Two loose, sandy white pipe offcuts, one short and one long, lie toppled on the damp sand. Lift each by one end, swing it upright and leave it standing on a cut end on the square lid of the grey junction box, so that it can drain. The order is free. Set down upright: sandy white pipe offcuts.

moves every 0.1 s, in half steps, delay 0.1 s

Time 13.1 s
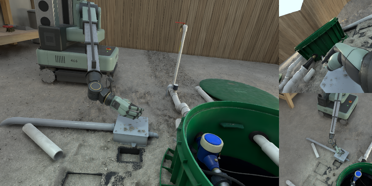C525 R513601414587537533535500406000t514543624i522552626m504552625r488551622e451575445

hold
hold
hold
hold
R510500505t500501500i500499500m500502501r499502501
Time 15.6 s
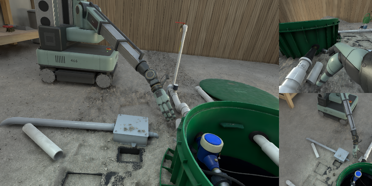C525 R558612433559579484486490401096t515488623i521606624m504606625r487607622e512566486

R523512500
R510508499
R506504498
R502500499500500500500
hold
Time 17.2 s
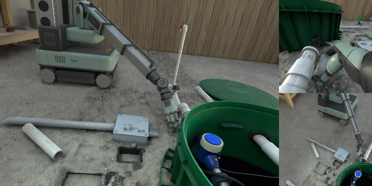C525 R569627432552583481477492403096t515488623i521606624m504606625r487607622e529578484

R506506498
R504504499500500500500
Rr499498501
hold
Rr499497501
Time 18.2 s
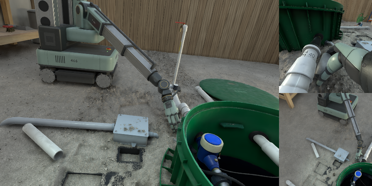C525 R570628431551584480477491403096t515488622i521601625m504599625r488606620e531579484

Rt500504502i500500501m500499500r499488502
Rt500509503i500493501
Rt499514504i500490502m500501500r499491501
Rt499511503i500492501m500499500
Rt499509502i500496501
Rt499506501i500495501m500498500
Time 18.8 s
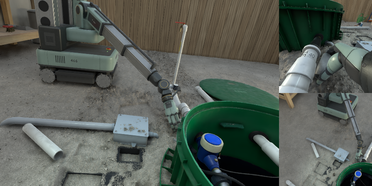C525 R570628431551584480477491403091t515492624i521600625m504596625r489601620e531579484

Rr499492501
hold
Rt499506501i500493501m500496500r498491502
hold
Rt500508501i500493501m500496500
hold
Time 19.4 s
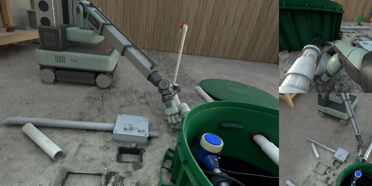C525 R570628431551584480477490403086t515495625i521597625m504594625r489600620e531579484

hold
hold
R493494504
R481484507
R464474512504500499500r498491501
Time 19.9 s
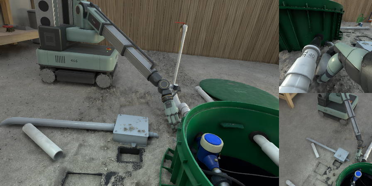C525 R570628431551584480477490403084t515496625i521597625m504593625r489599621e531579484

R449464518504502501500i500494501r500498500
R440466523507500508500
R437474526509500514500
R443488526510500518500
R452500525510500518500
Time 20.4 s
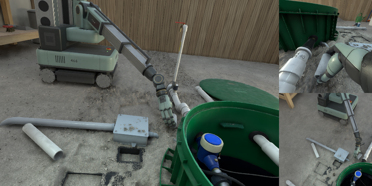C525 R559622435548586483477493403083t515496625i521597625m504593625r487592622e522572487

R467508520509500514500
R479514512505500509500
R491510505504500505500
hold
hold
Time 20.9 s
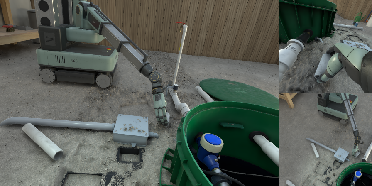C525 R552624439539591488477497403083t515496625i521597625m504593625r487592622e518570489

hold
R500498500t500508502r501501500
R500500500
R500504500
R500508500
R500508500
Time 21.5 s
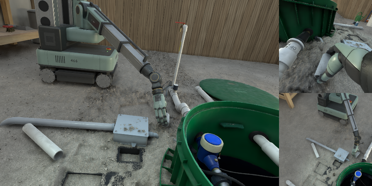C525 R552625439539591489477497403085t514495625i521597625m504593625r488593622e518570488

R500508500
R500508500
R500508500
R500508500
R500508500
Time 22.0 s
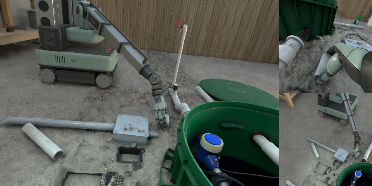C525 R552627439539591489478497403085t514495625i521597625m504593625r488593622e518573488

R498508501
R500496500
hold
hold
hold
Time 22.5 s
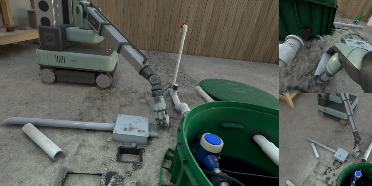C525 R552628439539591489478498403085t515495625i521597625m504593625r488593622e518573488

Rt500508501i499493501m499498500r502500500
hold
Rt500504501i499496501m499499501r501500500
Rt500499500i501500500m501500500r499500500
Ri500501500r499501500
Rt500500501i500501500m500501499
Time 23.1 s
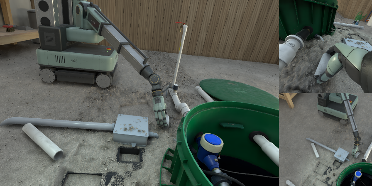C525 R552628439539591489478498403086t515494625i521598625m504594626r488593622e518573488

Rt500499500i500501500r500502500
Ri500501500m500502500r500502500
Rt500497499i500504500m500505500r500506500
Rt500496499i500504500m500512500r500512500
Rt501496499i500505499r500508500
Rr500506500
Rm499501500
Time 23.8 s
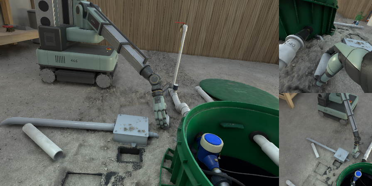C525 R552628439539591489478497403096t515489623i521605625m505603625r487603622e519573488

Ri499500500
hold
hold
hold
Ri501500500
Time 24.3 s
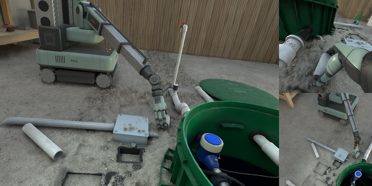C525 R552628439539591489478497403096t515487623i521606624m504606625r487606622e519573488

hold
hold
R487468506497502499500t500503501i500498501m500497500r500498500
R477440512493500498500t499506501i500495501m500494500r500494500
R473424520483492500500t499509501i500492501m500491500r500491500
R478432522474482505500m500495500r500495500
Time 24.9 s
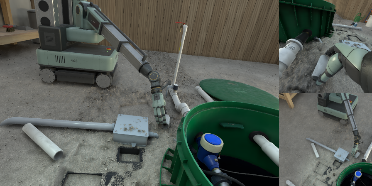C525 R549622440540591486477495403094t515492624i521601626m504602625r487602622e517570490

R487448524471476508500t500506500i500496500m500495500r500496500
R494462519470472510500t500504501i500499500m500498500r500497500
R498472518470470512500t501514501i500493501m500495500
R500478517470468512500t500501500i500499500m500498500
R501482516473468514500t500506500i500497500m500498500
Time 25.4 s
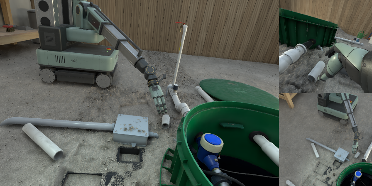C525 R547612444537589474498473404073t515505625i521593626m504594625r487596622e509565499

R503484516473468514500t500494499i500502499m500501500
R503484516475466513500
R503486516477466514500
R503488516478466516500
R505490515479466518500t500499500
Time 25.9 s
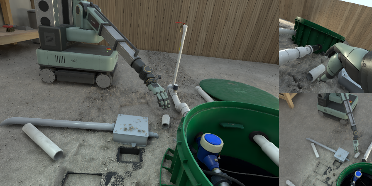C525 R547609447535587466526456414079t515500624i521594625m504595625r487596622e504566503

R507492514481466517500t500499500
R507494514483466519500
R508496512484466520500
R508496512484466522500
R508496510486468522500
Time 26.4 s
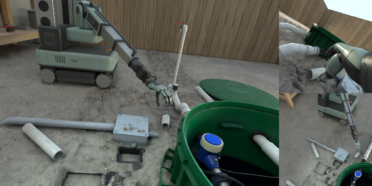C525 R549608450531587462553451431080t515499624i521594625m504595625r487596622e500566503

R506498511488472521500
R508500510488472521500
R508500510487472524500
R509502507488470525500
R508502506488470527500
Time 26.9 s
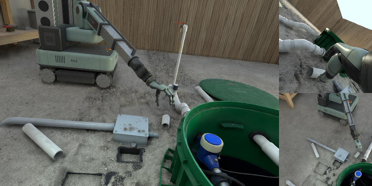C525 R550609452524588460575457450080t515499624i521594625m504595625r487596622e499565500

R510504505489470529500
R510506503488472532500
R508510504490474531500
R506512500491478529500
R506514498493484523500
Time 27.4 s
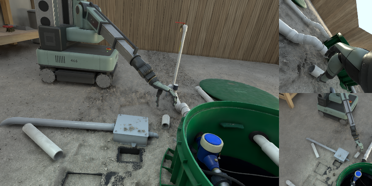C525 R552611453512589456592473472080t515499624i521594625m504595625r487596622e503562497

R507514496496488518500
R505514496496492514500
R502510495
R501506497
R501502497
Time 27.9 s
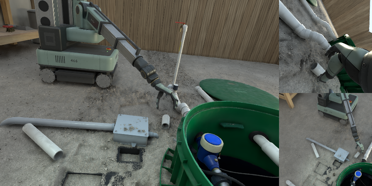C525 R553615452505589454597484480080t515499624i521594625m504595625r487596622e506562495

hold
hold
hold
R502512493501500504500t500504500i500496500m500497500r500498500
R506528485500502506500t500506500i500494500m500495500r500496500
R508548474501502510500i500494500m500495500r500496500
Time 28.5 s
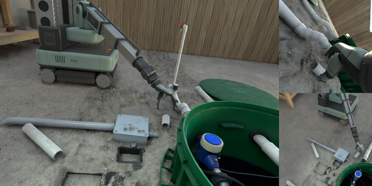C525 R553616451504589454597485480076t515501624i521592625m504593625r487594622e507563494

R509558470500502513500t500506500i500494500m500495500r500496500
R504558469t500505500i500494500m500495500r500496500
R502550474t500505500i500494500m500495500r500496500
R500534481t500505500i500495500m500495500r500496500
R500522487t500505500i500495500m500495500r500496500
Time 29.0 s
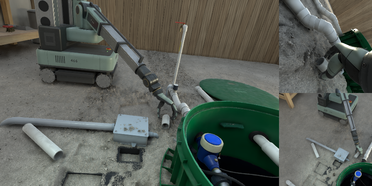C525 R554628445498589455597491478059t515509624i521582625m504585625r487588622e511572488

Rt500504500i500495500m500495500r500495500
Rt500504500i500495500m500495500r500495500
Rt500504500i500495500m500495500r500495500
Rt500504500i500495500m500495500r500495500
Rt500504500i500495500m500495500r500495500
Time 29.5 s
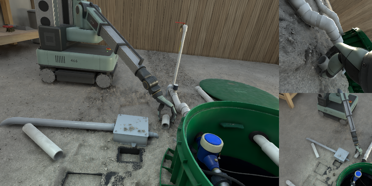C525 R554631444498589455597491478044t515516624i521574625m504577625r488580622e512575486

R500498500t500504500i500495500m500495500r500495500
Rt500504500i500495500m500495500r500495500
Rt500499500i500501500m500495500r500494500
Rt501511498i500495499m500498499r500493500
Rt502524494i499488497m500496498r500494500
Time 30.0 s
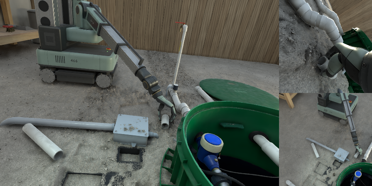C525 R554631444498589455597491478038t515518625i521570626m504572626r488573622e512575486

Rt503534490i499482495m500492497
R499494498t502529491i499483495r500494498
R497480499t501526493
R494460496502502499500t500523494i500485496m501492498
R486438490509504495500t499522494m501493498r501497499
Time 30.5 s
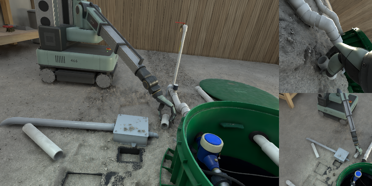C525 R554629444498589455597491478034t517521624i521570625m503571625r487569621e512574486

R476426481517508488500t499521495i500487497
R470426474526512483500t499520495m500494498
R467434473531514479500r500498500
R467442471533514478500t499519495i499488497
R465448472535514478500t499519496
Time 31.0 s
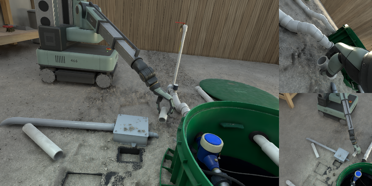C525 R548615440505595470594485469034t516521624i521569625m504571625r487569622e505562480

R464452470535514478500r500497499
R462454469534514476500m501494499
R461456467534514476500t499519496
R459456466535514478500
R457460466535514478500
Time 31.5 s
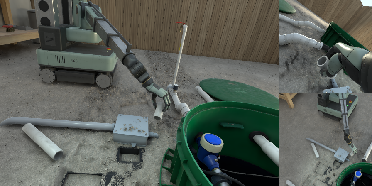C525 R541606434520598494587479455035t515520624i521569625m504571625r487569622e493554468

R457462466535514478500
R454466465535516478500
R456466464535516478500
R457470466535516478500
R457472466535514478500i500490498
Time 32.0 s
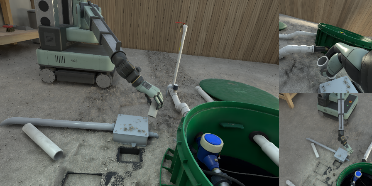C525 R532598427537591516577479439035t515520624i521569625m504571626r487569622e480551456

R457478468535514478500
R457480468534514476500
R458486470534514476500
R460488471535514478500
R464494474535514478500
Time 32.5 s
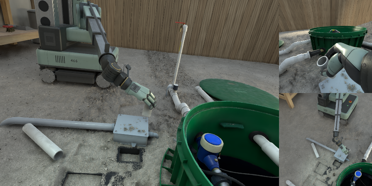C525 R523593421556576534566484427035t515520624i521569626m504571626r487569622e467553445

R466498476535516478500
R467506478535516478500
R469514479535514478500
R472524480531512479500
R478532484526510483500
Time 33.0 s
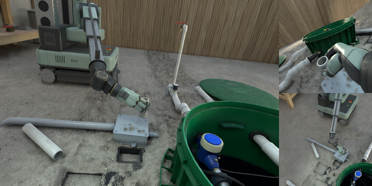C525 R516594416571554544555495417035t514520624i521569626m504571626r487569622e457561439

R483538489517508488500t501519496m500494498r501498500
R489538493510506492500
R495526498
hold
hold
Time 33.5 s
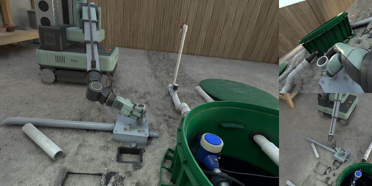C525 R514601414577544546551500414035t515520624i521569626m504572626r488569622e452572436

R500498500
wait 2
R500498500499500504500
R500502500499500509500
R503504501498500511500
R503504501496500512500
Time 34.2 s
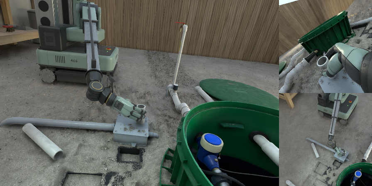C525 R514602414576547546551502414035t515520624i521569626m504572626r488569622e453572436

R500506500497500510500t502519496r500497499
R500506500
R498508501
R500508500
R500508500
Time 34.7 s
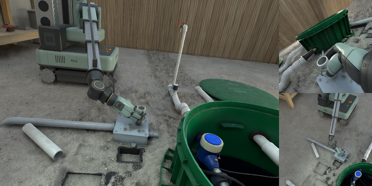C525 R514604414573551545551503414035t516520624i521569626m504571625r488569621e454571437

R500510500
R500496500
hold
Rt498519496r500499500
hold
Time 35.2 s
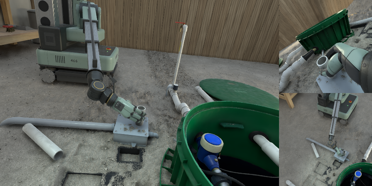C525 R514605414573551545551503414035t517520624i521569626m504571625r488568621e454571437

hold
hold
Rt500510499i500495499m500497499r500499500
Rt501500500i500499500m500499500r500499500
Ri500501500m500501500r500501500
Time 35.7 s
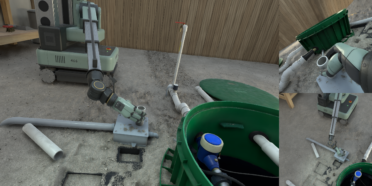C525 R514604414573551545551503414036t516519625i521569626m504571625r487569622e454571437

Rt500500499
Rt499500500i500501500m500501500r500502500
Rt500499500i500501500m500501500r500502500
Rt500496500i500505500m500505500r500505500
Rt500493500i500510500m500508500r500510500
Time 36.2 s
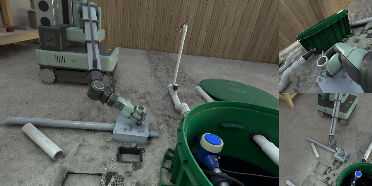C525 R514604414573551545551503414040t516517624i521571626m504573625r487571622e454571437

Ri500510500m500508500r500510500
Rt499497500
Rt499500500
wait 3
R490492497t500497500i500503500m500503500r500504500
R478486491t500494500i500507500m500506500r500507500
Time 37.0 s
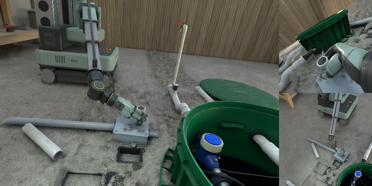C525 R514604414573551545551503414055t515511624i521582626m504582625r487582622e454571437

R461480486497504499500t500491500i500509500m500509500r500510500
R447478480497510499500t500492500i500507500m500507500
R418476477499516503500
R390474475501520508500
R372478479503526516500
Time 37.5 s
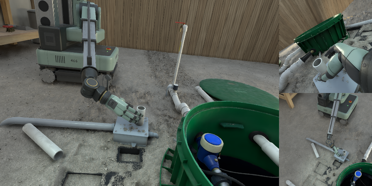C525 R505601411575551541546502411075t515502624i522592626m504592626r487593622e446568436

R364484481506530523500
R364488486507534527500
R365492487507536527500
R365496489507536525500
R364500492507536525500
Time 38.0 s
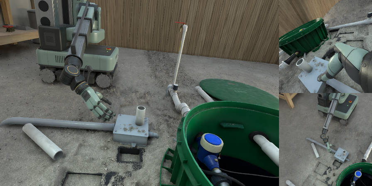C525 R475598406574562526524512404076t515501624i522592626m504592626r487593622e426558443

R365502494504536524500
R365504494504536524500
R365506494502536523500
R365508496501536521500
R368512497501538521500
